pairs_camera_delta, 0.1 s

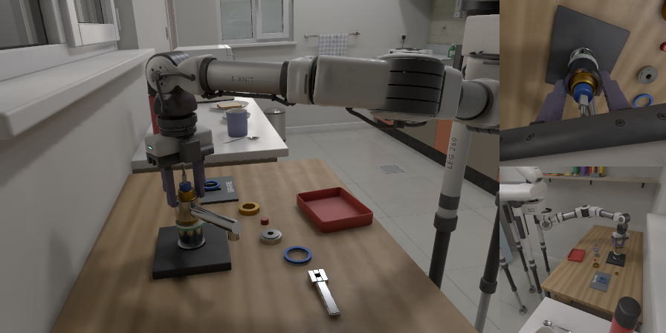R -119 53 701, 5 93 35, 78 -26 57, 48. Base. Camera 413, -5 -93 -35

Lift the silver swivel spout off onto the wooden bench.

position x=-1 y=-30 z=-11 rotation rx=-0.2 ry=+0.0 rz=+0.1 grip=-10 | base forward=+0 left=+0 turn_left=+0.0
